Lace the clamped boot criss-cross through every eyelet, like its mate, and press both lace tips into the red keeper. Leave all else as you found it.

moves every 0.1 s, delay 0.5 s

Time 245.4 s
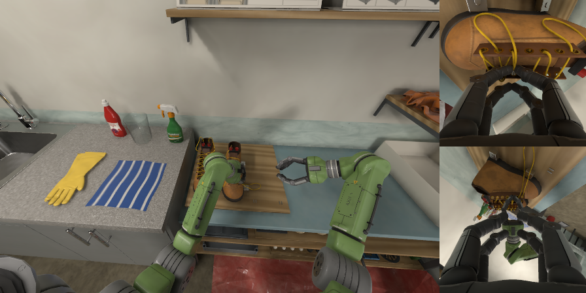C542 R556624348421550535499556417014t518485647i518515647m482515646r482485647e569625268 L520650366541576550504444583000t519509646i518493646m482493648r482504648e466639275

Li500492502
Lt499503501
Li500492502
Lt500499500i500499501m500503499r500496499
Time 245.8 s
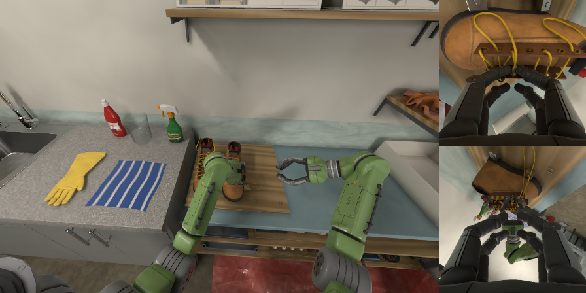C542 R556624348421550535499556417014t518485647i518515647m482515646r482485647e569625268 L520650366541576549504444583008t519514646i518489645m482486646r482514646e466639275

Lt500495498i500506498m500509497r500491497
Lt500492497i500510496m500512495r500488495
Lt500494498i500508497
Lt500497499i500503499m500503499r500497499
Lt500504502i500494503m500493503r500507503
L502499497500499501500
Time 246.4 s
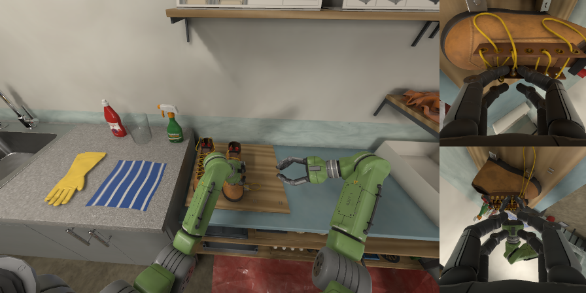C542 R556624348421550535499556417014t518485647i518515647m482515646r482485647e569625268 L520650366542576549504444583006t519512645i518490644m482490645r482510645e466639275

L503493493500496505500
L504488490501493509500
L505487490501492512500
L508489491500490513500
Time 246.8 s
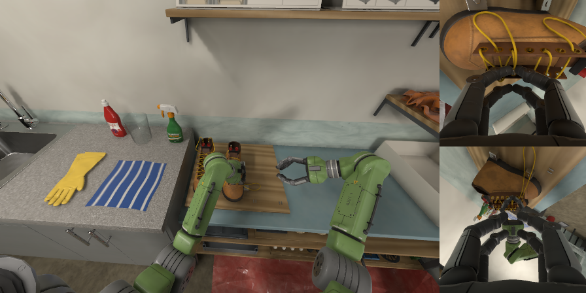C542 R556624348421550535499556417014t518485647i518515647m482515646r482485647e569625268 L520650366542576549504444583003t519511645i518491644m482492644r482508644e466639275

L511495495500489514500i500498501m500498501r500502501
L513500499500490515500
L514503500500490515500
L514504500501490514500
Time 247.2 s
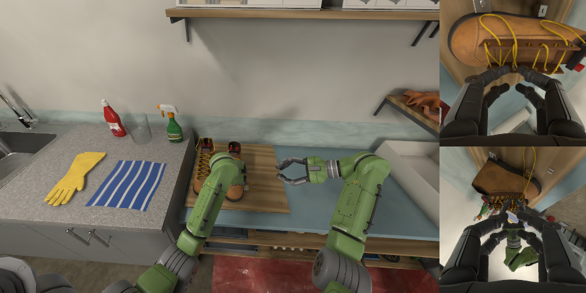C542 R556624348421550535499556417014t518485647i518515647m482515646r482485647e569625267 L521646363529580553503444583012t519515646i518487646m482487646r482513646e470637275

L512507502501492511500
L508510505501494508500
L503512507
L500512507
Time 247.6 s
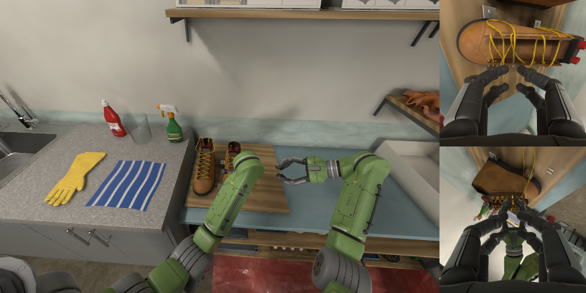C542 R556624348421550535499556417014t518485647i518515647m482515646r482485647e569625268 L525645363503583555502444583013t519515646i518485647m482485647r482515647e480632277

L498511506
L498507504
hold
L500502500
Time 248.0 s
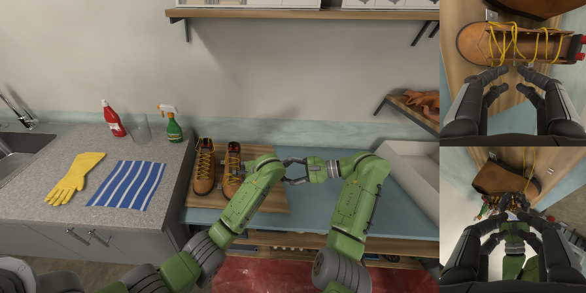C542 R556624348421550535499556417014t518485647i518515647m482515646r482485647e569625268 L527649365488582556501444583013t519515646i518485647m482485647r482515647e486628279

hold
hold
hold
hold
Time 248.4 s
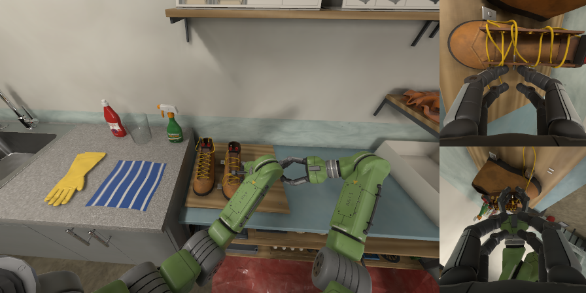C542 R556624348421550535499556417014t518485647i518515647m482515646r482485647e569625268 L526652367488582556501444583013t519515646i518485647m482485647r482515647e486629280

L501500499
Li500500499
hold
hold
L500500499i500499500
hold
L499500499
Li500499501
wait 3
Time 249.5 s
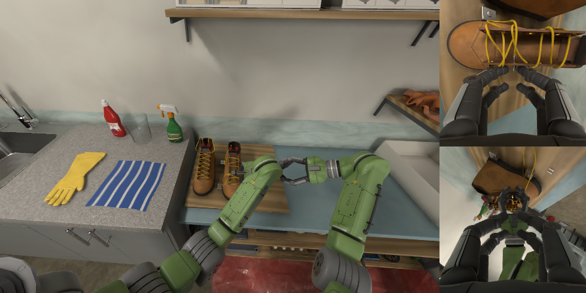C542 R556624348421550535499556417014t518485647i518515647m482515646r482485647e569625267 L526652367488582556501444583013t519515646i518485646m482485647r482515647e485629280

Lt500495500i500505500m500505500r500495500
hold
Lt500495500i500506500m500506500r500494500
Lt500495500i500505500m500506500r500494500
Lt500495500i500506500m500506500r500494500
Lt500501500i500502500m500506500r500494500
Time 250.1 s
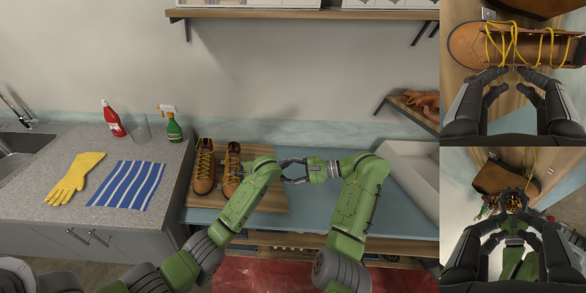C542 R556624348421550535499556417014t518485647i518515647m482515646r482485647e569625267 L526652367488582556501444583012t519514646i518485647m482486647r482514647e485629280

Li500501499m500506500r500494500
Lt500496499i500506498m500504498r500496498
Lt500492497i500511495m500509495r500491495
Lt500490496i500514494m500512493r500488493
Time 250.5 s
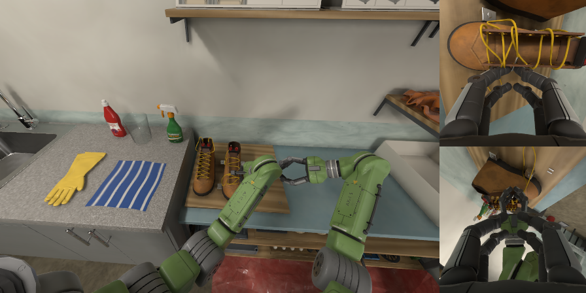C542 R556624348421550535499556417014t518485647i518515647m482515646r482485647e569625268 L526652367488582556501444583003t519509647i518489648m482493647r482507647e485629280

L501499498500502498500
L503497498500505493500
L505496497500507490500
L507495497500508489500
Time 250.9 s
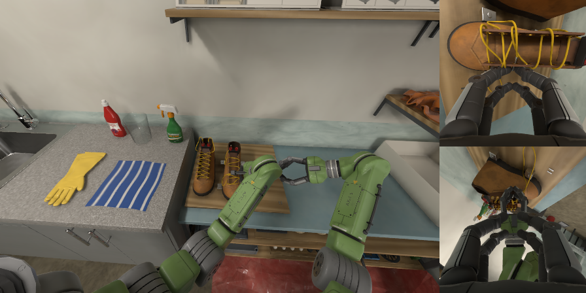C542 R556624348421550535499556417014t518485647i518515647m482515646r482485647e569625267 L526652367488582556501444583002t519509647i518490647m482494648r482506648e485629280

L506496498500507490500t500494497i500509496m500508496r500492496
L506497498500506492500t500495498i500507497m500506497r500494497
L505496498500504493500
L503495496499503493500
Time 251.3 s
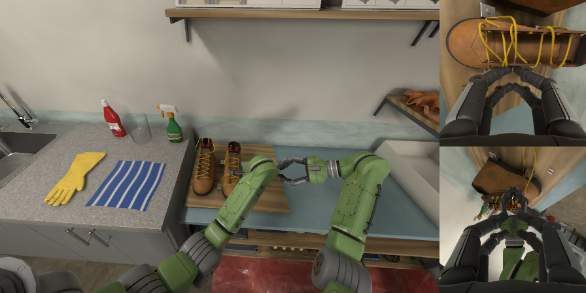C542 R556624348421550535499556417014t518485647i518515647m482515646r482485647e569625267 L527651366499583556502444583001t519508647i518491647m482494647r482506647e482631279

L502491494497502491500
L500488492494502487500
L499485492493502484500
L498484491492502483500
